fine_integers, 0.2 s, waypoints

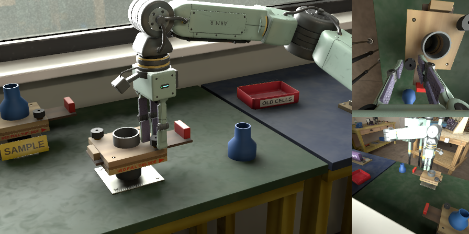R 466 454 105, 0 0 -100, 90 43 0, 35. Camera -446 494 542, 91 -8 -40, -10 -100 -2
46615,45373,10491,16716,26570,-2,3467

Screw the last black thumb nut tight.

46677,45297,10491,10051,29739,7,3471
